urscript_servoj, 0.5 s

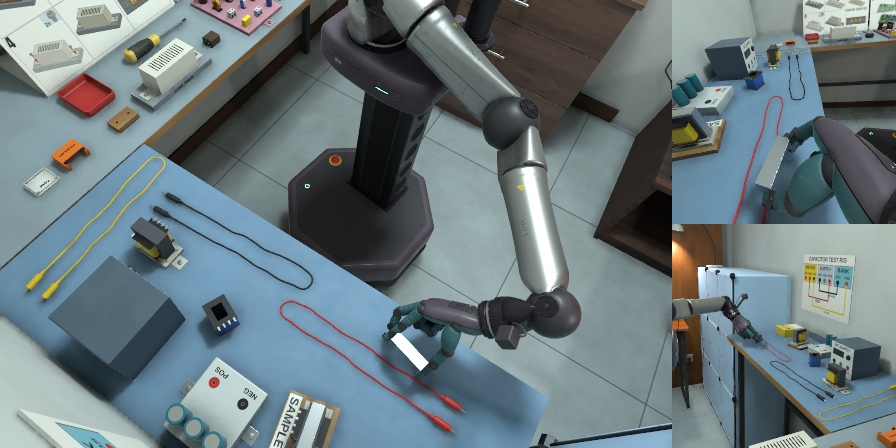R joints -83 105 -104 43 58 92 151, 506 443 48, 67 -5 -74, -8 -100 0, 65, tips 16 9 125, 22 91 128, 6 86 125, -10 40 61, -21 39 55. Torso joints 704. Camera 767 441 839, -40 -28 -87, -65 76 6
servoj([-1.4416, 1.8408, -1.8178, 0.7466, 1.0057, 1.6102, 2.6329])
rq_move(83)
set_thumb([0.016, 0.009, 0.125])
set_index([0.022, 0.091, 0.128])
set_middle([0.006, 0.086, 0.125])
set_ring([-0.010, 0.040, 0.061])
set_little([-0.021, 0.039, 0.055])
set_torso([0.704])

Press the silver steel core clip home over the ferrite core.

servoj([-1.5409, 1.8398, -1.7976, 1.1092, 1.0031, 1.4532, 2.3714])
rq_move(122)
set_thumb([0.019, 0.064, 0.105])
set_index([0.022, 0.075, 0.128])
set_middle([0.005, 0.061, 0.119])
set_ring([-0.010, 0.041, 0.057])
set_little([-0.021, 0.040, 0.052])
